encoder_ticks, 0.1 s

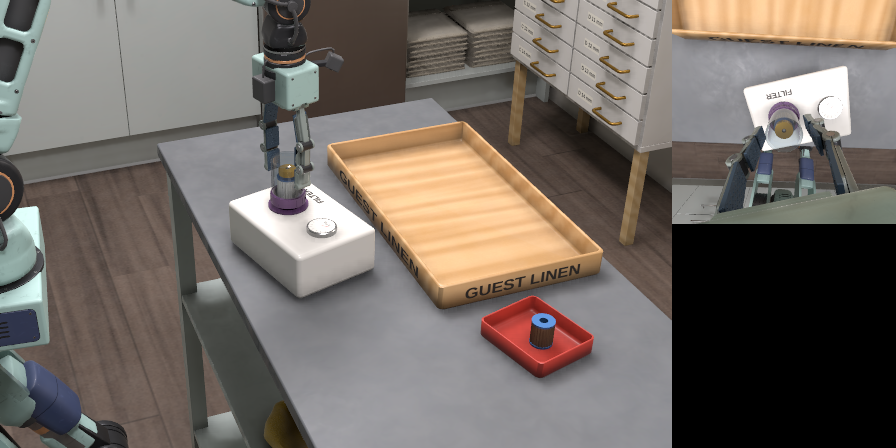R joints -24 19 -16 100 6 62 161, 492 83 155, 0 0 -100, 41 -91 0, 68. Torso joints 335. Base. Camera 191 -1383 974, 21 82 -53, 97 -25 0
1780,2265,1861,3182,2115,2758,3881,68,335,0,0,2048

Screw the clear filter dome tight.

1821,2264,1912,3180,2096,2759,3595,68,335,0,0,2048
